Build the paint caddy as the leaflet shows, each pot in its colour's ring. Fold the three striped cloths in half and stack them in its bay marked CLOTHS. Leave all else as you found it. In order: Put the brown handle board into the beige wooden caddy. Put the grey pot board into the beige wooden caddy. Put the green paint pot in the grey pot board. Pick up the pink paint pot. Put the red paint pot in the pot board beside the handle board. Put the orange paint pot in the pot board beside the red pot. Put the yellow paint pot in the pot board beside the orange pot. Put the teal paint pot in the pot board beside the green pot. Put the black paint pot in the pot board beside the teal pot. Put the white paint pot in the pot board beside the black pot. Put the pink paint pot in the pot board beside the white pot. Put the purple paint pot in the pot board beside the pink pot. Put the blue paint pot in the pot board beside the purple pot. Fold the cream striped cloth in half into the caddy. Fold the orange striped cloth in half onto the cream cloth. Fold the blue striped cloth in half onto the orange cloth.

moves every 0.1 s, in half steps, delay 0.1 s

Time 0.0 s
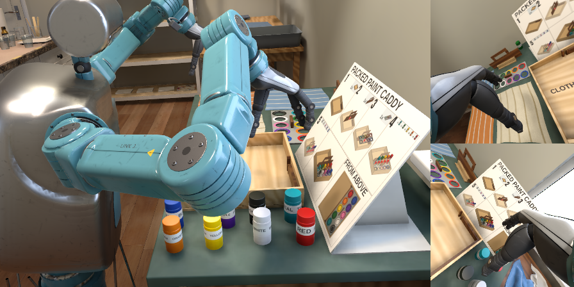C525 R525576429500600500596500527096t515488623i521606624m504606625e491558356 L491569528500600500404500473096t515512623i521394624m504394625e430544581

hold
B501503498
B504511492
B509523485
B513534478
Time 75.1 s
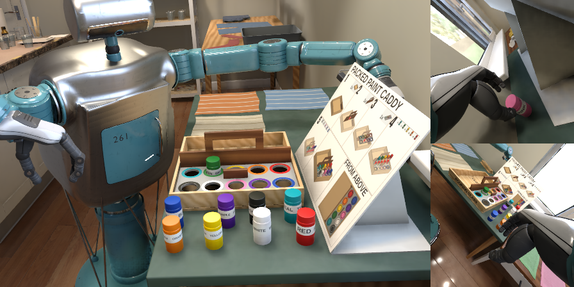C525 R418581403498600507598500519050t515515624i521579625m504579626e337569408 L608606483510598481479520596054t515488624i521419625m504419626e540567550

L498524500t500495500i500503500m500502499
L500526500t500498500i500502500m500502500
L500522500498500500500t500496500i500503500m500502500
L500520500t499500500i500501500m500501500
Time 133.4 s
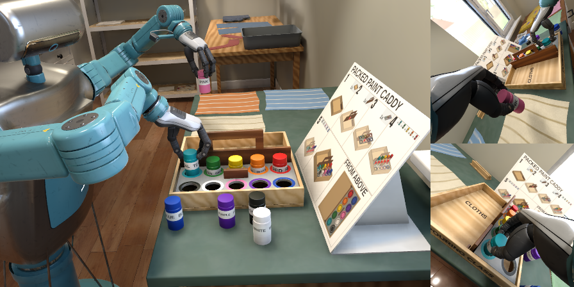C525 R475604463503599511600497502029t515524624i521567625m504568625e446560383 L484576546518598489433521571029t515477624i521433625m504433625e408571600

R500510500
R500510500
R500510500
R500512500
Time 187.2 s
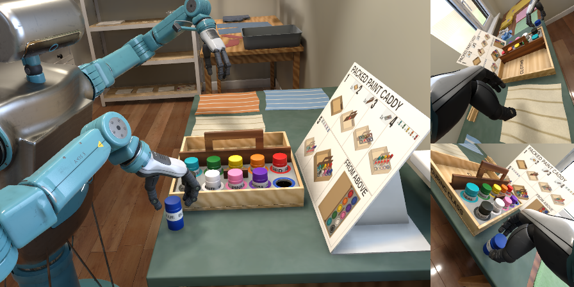C525 R467613423497599510596500529047t515516624i521578626m504578625e416573343 L494578551500600500446500584053t515488624i522419626m504419626e425564595

Rt500505500i500493500m500495500
Rt500505500i500493500m500495500
Rt500504500i500493500m500495500
Rt500504500i500493500m500495500
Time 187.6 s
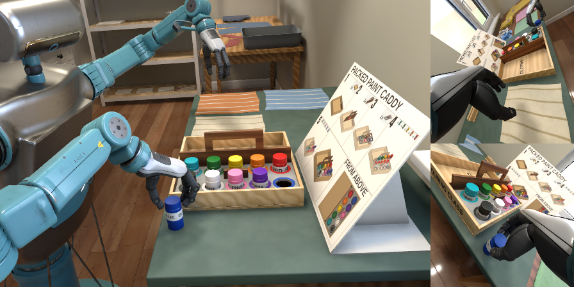C525 R467613423497599510596500529035t515521624i521570626m504572625e416573343 L494578551500600500446500584053t515488624i522419626m504419626e425564595

Rt500499500i500498500m500495500
Rm500495500
Rt500502500i500495499m500499500
Rt500510498i499492498m500499499
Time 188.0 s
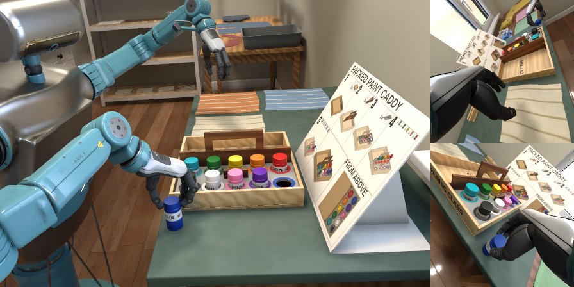C525 R467613423497599510596500529032t515520625i522567626m504567626e416573343 L494578551500600500446500584053t515488624i522419626m504419626e425564595

Rt501516497i499489497m500498498
Rt501517496m500497498
Ri499489497m500496499
hold
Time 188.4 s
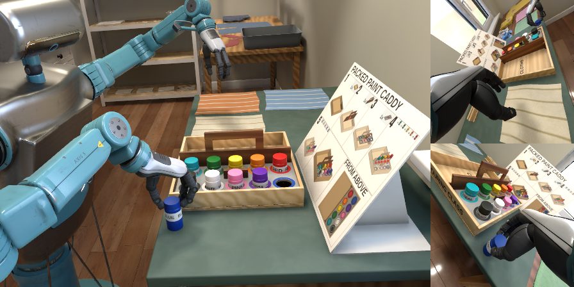C525 R467613423497599510596500529029t515522624i521565626m504568625e416573343 L494578551500600500446500584053t515488624i522419626m504419626e425564595

hold
Rt502516497i500488497
Rm500495498
hold
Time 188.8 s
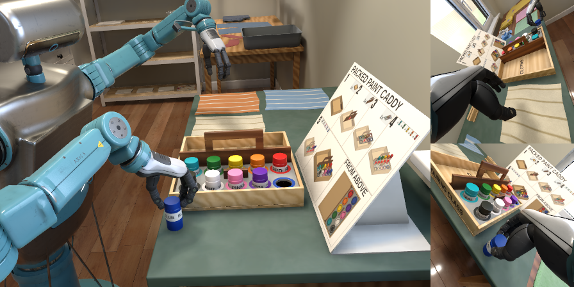C525 R467613423497599510596500529029t515523624i521565626m504568625e416573343 L494578551500600500446500584053t515488624i522419626m504419626e425564595

Rt502517496i499488496
R502498500
R500492500
R500482500
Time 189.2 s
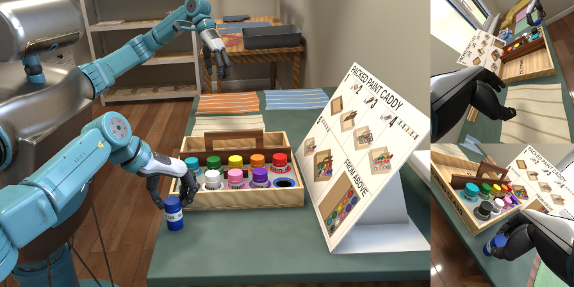C525 R467612423497599510596500529029t515522624i521565626m504567625e416573343 L494578551500600500446500584053t515488624i522419626m504419626e425564595

R500470500
R500458500e503472504
R500446502e502464502
R500436502
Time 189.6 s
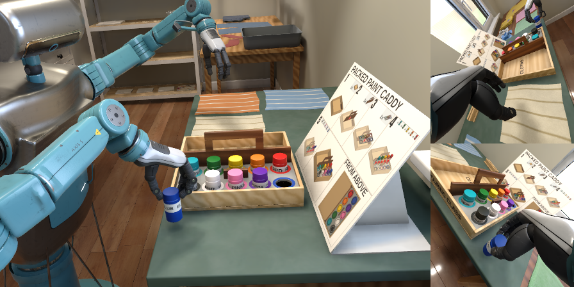C525 R467605423497599510596500529029t515522624i521565626m504567625e416569344 L494578551500600500446500584053t515488624i522419626m504419626e425564595

R507432503
R515436504
R536456510500502500500
R558478519500506500500
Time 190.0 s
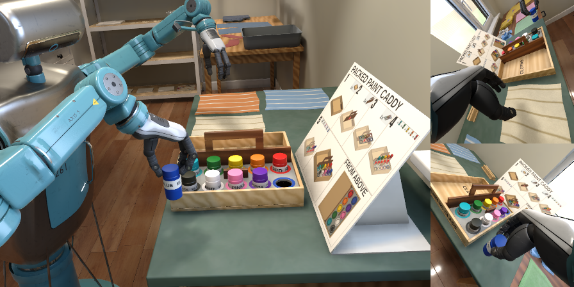C525 R468593423497599510596500529029t515522624i521565626m504567625e418562345 L494578551500600500446500584053t515488624i522419626m504419626e425564595

R573492522500508500500
R577498524500508498500
R579502525500506498500
R579502525500506498500e542490548
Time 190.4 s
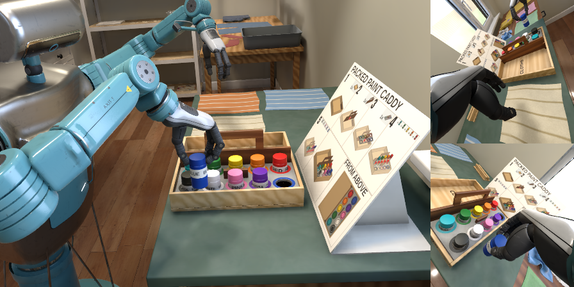C525 R485590428498599510597500524029t515522624i521565626m504567625e427561354 L494578551500600500446500584053t515488624i522419626m504419626e426564595

R579500525500508498500e541490550
R579498523500508498500
R579500523500508498500
R579502525500508498500
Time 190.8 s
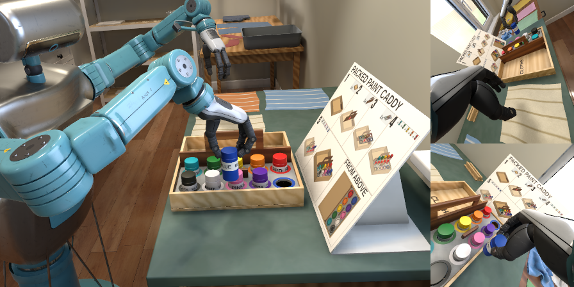C525 R502590434498599510598500519029t515522624i521565626m504567625e436560365 L494578551500600500446500584053t515488624i522419626m504419626e426564595

R579500525500508498500
R579500525501508496500
R579500525501506496500
R575502524500506498500
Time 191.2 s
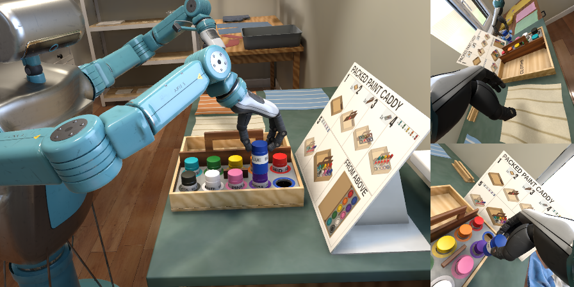C525 R519590440500599510599499514029t515522624i521565626m504567625e444560378 L494578551500600500446500584053t515488624i522419626m504419626e426564595

R562512518500506498500
R543526513
R523536506500502498500e505512517
R508538501
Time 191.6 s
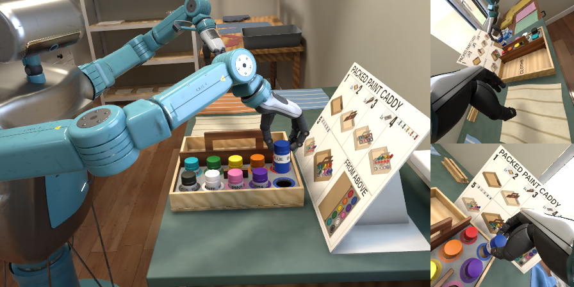C525 R530594443500599510599499511029t515522624i521565626m504567625e448561392 L494578551500600500446500584053t515488624i522419626m504419626e426564595

R502532500
R500524500
R498512500
hold
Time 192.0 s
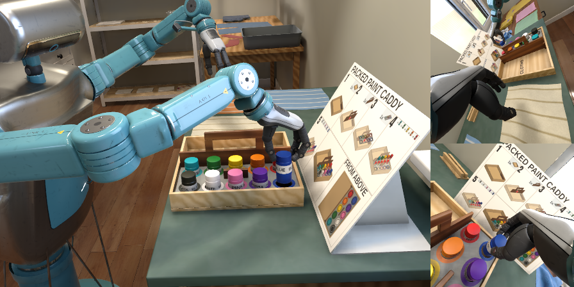C525 R531600443501599510599498510029t515522624i521565626m504567625e449564392 L494578551500600500446500584053t515488624i522419626m504419626e426564595

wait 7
R502500500
R502502500502500500500
R502502498504500499500
R502502498
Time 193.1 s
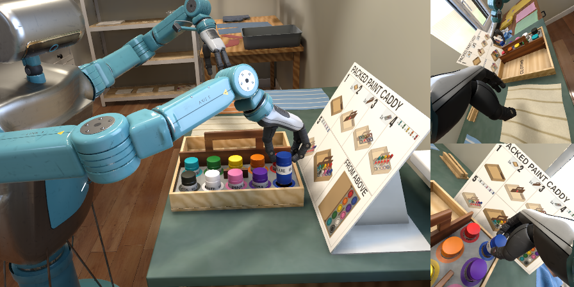C525 R531600443501599510599498510029t515522624i521565626m504567625e449564391 L494578551500600500446500584053t515488624i522419626m504419626e426564595

R500504500
R500506502
R500508500
R500510500
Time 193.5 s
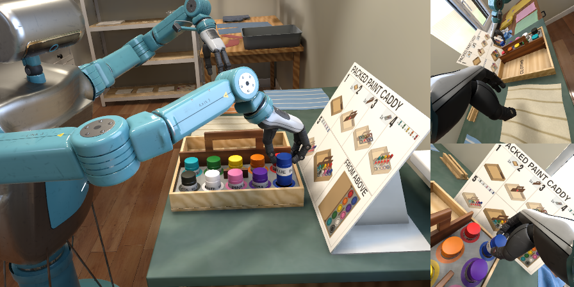C525 R531601443501599512599498510029t515522624i521565626m504567625e449565391 L494578551500600500446500584053t515488624i522419626m504419626e426564595

R500510500t503518495m501496499
R500510500
R500512498
R500512498
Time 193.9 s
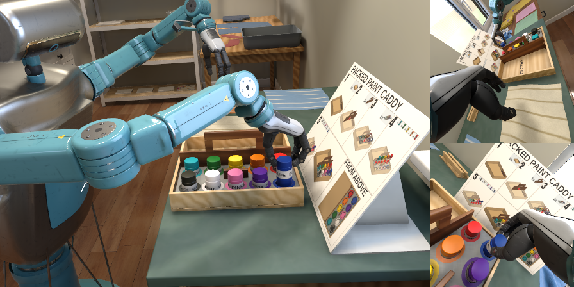C525 R531604443501599512599498510029t515523624i521565626m504567625e449566391 L494578551500600500446500584053t515488624i522419626m504419626e426564595

R500510500
R500510500
R500512500
R500512500
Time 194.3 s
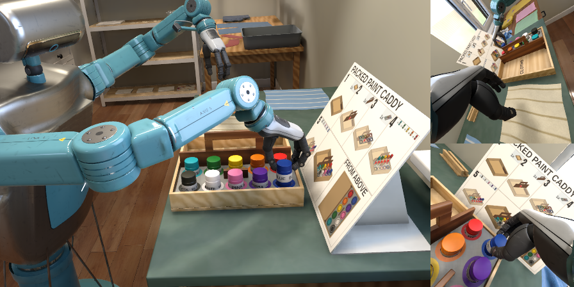C525 R531606443501599512599498510029t516523624i521566626m504568625e449568390 L494578551500600500446500584053t515488624i522419626m504419626e426564595

R500512500
R500510500
R500510500
R500508500
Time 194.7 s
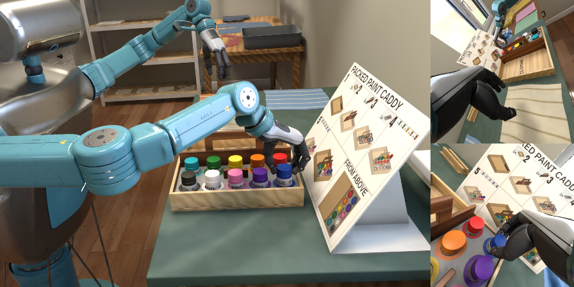C525 R531609443501599512599498510029t516523624i521566626m504568625e449569390 L494578551500600500446500584053t515488624i522419626m504419626e426564595

R500506500
R500506500
R500506500
R500506500
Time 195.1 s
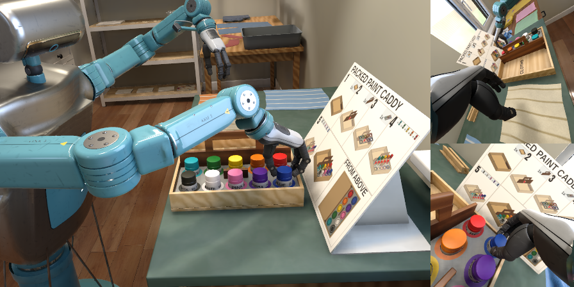C525 R531610443501599512599498510029t516523624i521566626m504568625e449570390 L494578551500600500446500584053t515488624i522419626m504419626e426564595

Rt502517496i499487496
R500500500
hold
hold
hold
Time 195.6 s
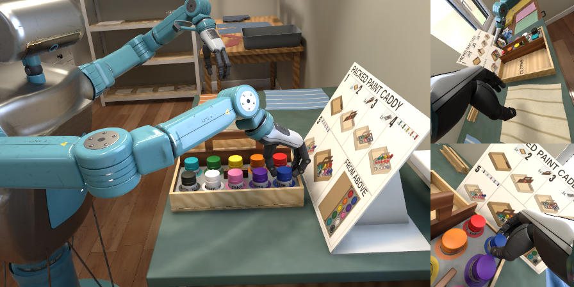C525 R531610443501599512599498510029t516523624i521566626m504568625e449570390 L494578551500600500446500584053t515488624i522419626m504419626e426564595

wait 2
Rt501515497i499488497m500496499
Rt500507499i500495499m500498500
Rt500499500i500501500m500501500
hold
Rt500499500i500502500m500502500
Rt500498500i500502500m500502500
Rt500497500i500503500m500503500
hold
Rm500502500
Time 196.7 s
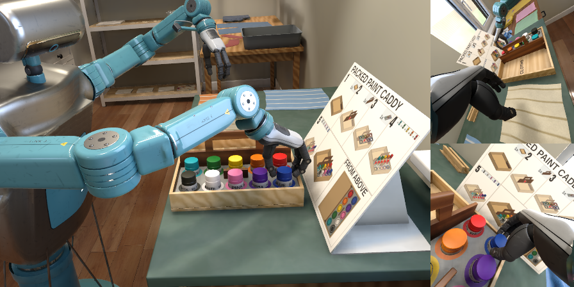C525 R531610443501599512599498510034t516520624i522569626m504570626e449570390 L494578551500600500446500584053t515488624i522419626m504419626e426564595

hold
Rm500501500
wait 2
R500490500
R500478500
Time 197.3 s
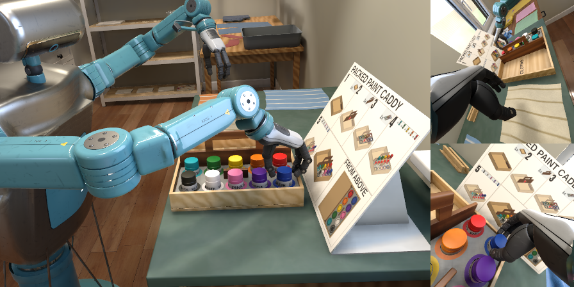C525 R531610443501599512599498510039t516518624i522571626m504573626e449570390 L494578551500600500446500584053t515488624i522419626m504419626e426564595

R500462500t500501500i500503500
R498452500t500502500
R489442498498496500500i500502499
R479438495498490500500t500501500i500501499m500501500
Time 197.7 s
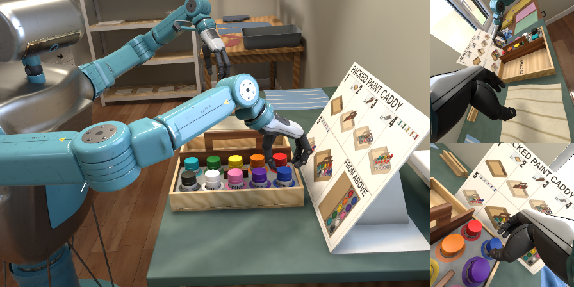C525 R531603443501599512599498510039t516519624i522573626m504573626e449567390 L494578551500600500446500584053t515488624i522419626m504419626e426564595

R464442492496480501500
R449450488496474501500t499499500i500502500m500502500
R441454487496470501500
R439458488494470501500t500498500e481476457
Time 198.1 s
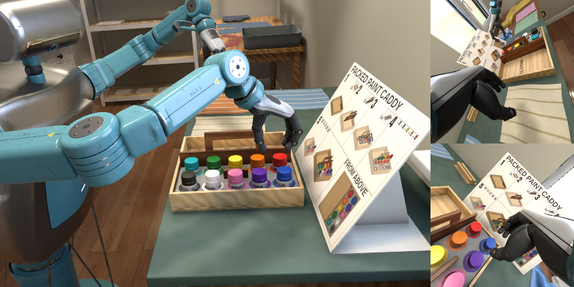C525 R523591441500600509597498523039t516520624i522574625m504574626e447562385 L494578551500600500446500584053t515488624i522419626m504419626e426564595

R440462490494470501500t500499500
R442468491496468501500t500498500i499501500m500501500
R442476493496468501500t500499500
R442482493496470501500t500499500i500502500m500501500
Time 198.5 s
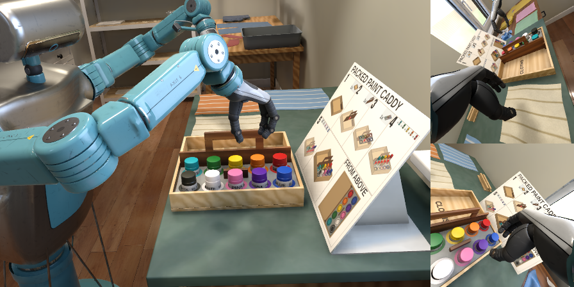C525 R510583439499600505590499544042t515518624i521575625m504575626e442558375 L494578551500600500446500584053t515488624i522419626m504419626e425564595

R442488495498470500500t500499500i500501500m500501500
R443492497498468500500i500501500m500501500
R443496499498468498500t500499500i500501500
R441496500498470498500t500498500m500501500
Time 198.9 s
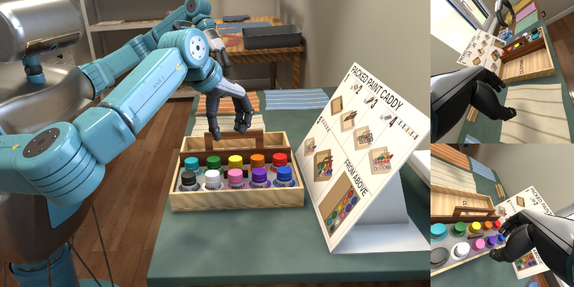C525 R498580438499600503577500564044t515517624i521576625m504576626e439559369 L494578551500600500446500584053t515488624i522419626m504419626e425564595

R443496499498470500500i500501500
R447496499498472500500i500501500m500501499e487502480
R455496499498476500500e487500482
R464496500498480500500m500501500e490500488
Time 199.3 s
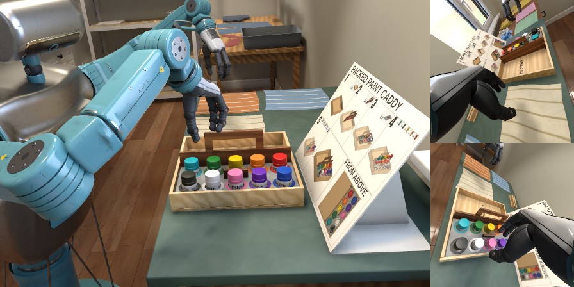C525 R486579437500600501561500579047t515516624i521577625m504577625e436561363 L494578551500600500446500584053t515488624i522419626m504419626e426564595

R474498500500486500500
R482500499500490500500
R492500499
hold
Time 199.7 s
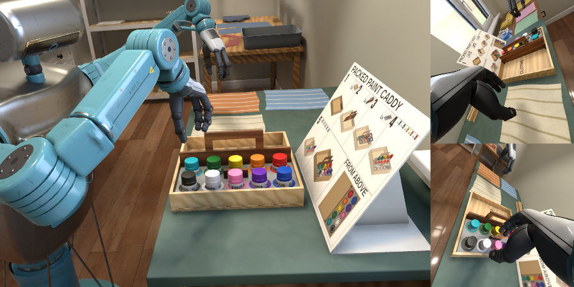C525 R480579437500600500552500585048t515516624i521578625m504578625e434561361 L494578551500600500446500584053t515488624i522419626m504419626e425564595

hold
R500500500
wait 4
B501503500
B504511500
B507523500
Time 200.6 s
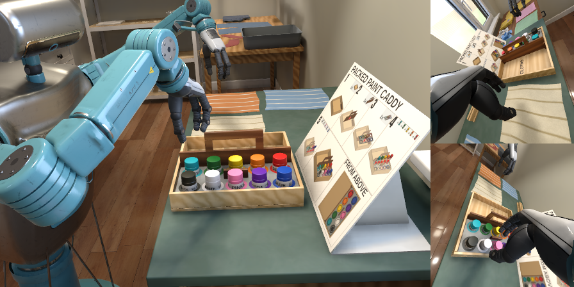C525 R480579437500600500551500586048t515516624i521578625m504578625e434561362 L494578552500600500446500584053t515488624i522419626m504419626e426564596

B511536500
B515547500
B517554500
B518557499
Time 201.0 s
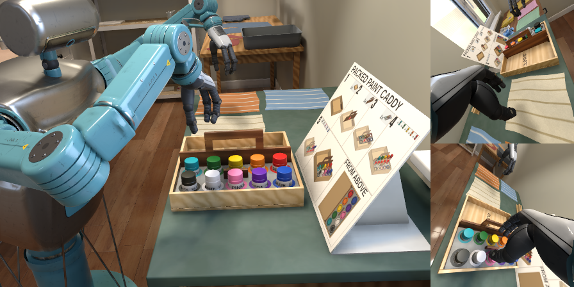C525 R485578448500600500551500586048t515516624i521578625m504578625e441561375 L500578562500600501446500584053t515488624i522419626m504419626e433564609

B518557499
B518554500
B516548500
B513539500
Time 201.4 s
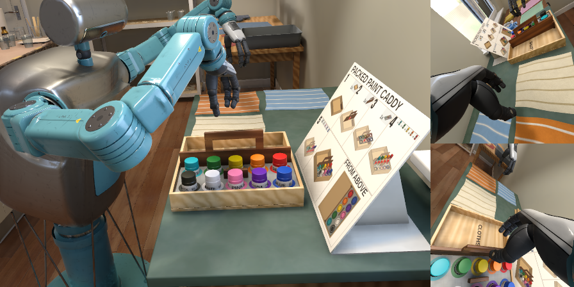C525 R499579474500600500551500586048t515516624i521578625m504578625e454561398 L514578589500600500446500584053t515488624i522419626m504419626e445564632

B509528500
B504516500
hold
hold
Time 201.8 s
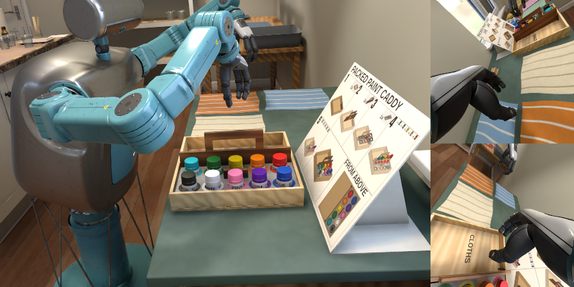C525 R506579487500600500551500586048t515516624i521578625m504578625e460561411 L521578601500600500446500584053t515488624i522419626m504419626e452564645

hold
hold
hold
hold
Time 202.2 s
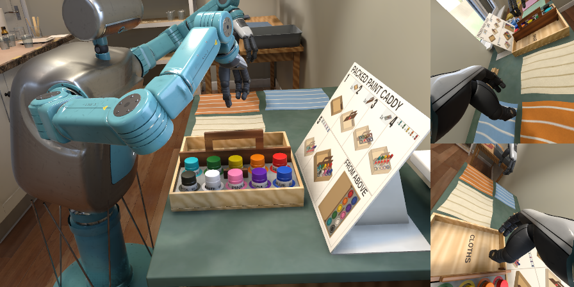C525 R506579486500600500551500586048t515516624i521578625m504578625e460561410 L520578601500600500446500584053t515488624i522419626m504419626e452564644

hold
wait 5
R497502507500498500500 L501504496500502500500
R492504515 L500506490500504500500
R488506526500496500500 L501512482500508500500
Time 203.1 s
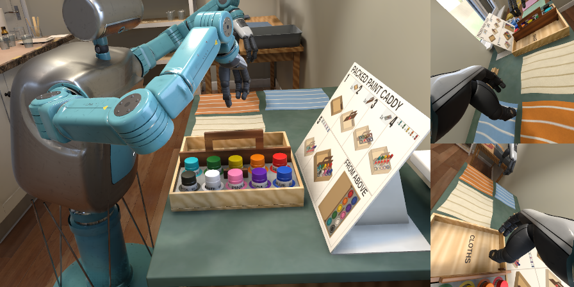C525 R505579487500600500551500586048t515516624i521578625m504578625e460561411 L520578600500600500446500584053t515488624i522419626m504419626e452564645

R483506533500492500500 L502514475500510500500
R479510544500490500500 L505520469500512500500
R474512553502490500500 L504524463498514500500t500499500i500501500
R470514562502488500500 L505528457498516500500
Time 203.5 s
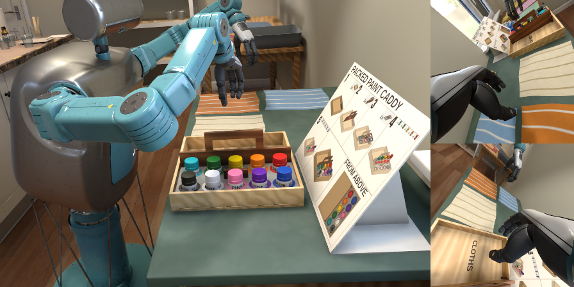C525 R502580494500600500546500589048t515516624i521578625m504578625e463562414 L521581595500600501452500588053t515488624i522419626m504419626e454564644

R467516570500486500500 L506530450500520500500m500501500
R466516575500484500500 L505532446500522500500
R464516577502484500500t500501500 L505534446498522500500
R464516575502484500500m500499500e522496547 L505532446498520500500t500499500
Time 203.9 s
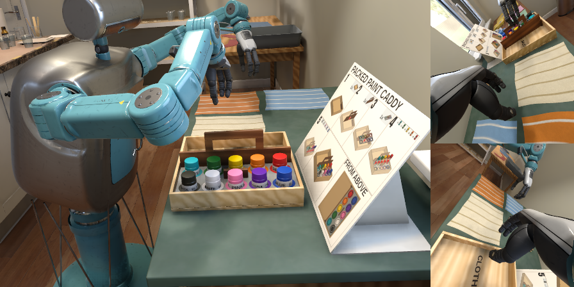C525 R496583506500600500539500592048t515516624i521578625m504578625e468562422 L522587587500600500463500593052t515487624i522420626m504419626e459565641

R464518575502486500500 L507532446500520500500t501500500
R466522575502486500500 L507532446500520500500t500496500i499503500m500502500
R470526574502486500500 L507532446498522498500t500498500i500502500
R473530571500488500500 L506532448498522498500t500495499i500503499m500502499e531500477
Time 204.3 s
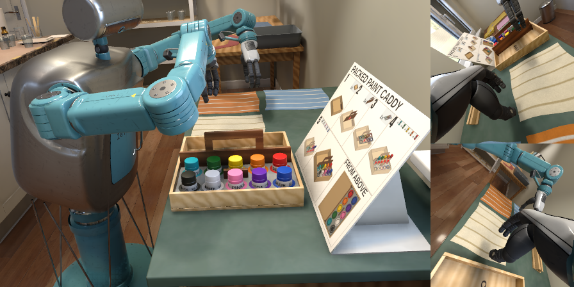C525 R487587525500600501527499596047t515516624i521578625m504578625e472562433 L524595574500600500480500598051t515486625i521420626m504420626e466565637

R473536569500488500500 L506534448498520500500t500499500i500501500
R475542567502490500500 L505532446500520500500
R479548566502490500500 L505534446500520500500t500501500
R481550566500490500500e507510554 L506534450498520500500
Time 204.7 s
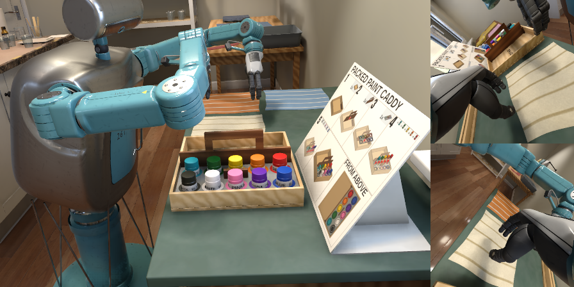C525 R481595540500600501518499598046t515516624i521578625m504577625e476565445 L525602562500600499495501600046t515483624i521422625m504422625e473566631

R480552564500492500500e504494548 L505538457498518500500
R485554555502494500500e501482542 L503544467500512498500
R489558544502494500500e500494535 L502548477500508498500
R492560528e500514526 L500548488
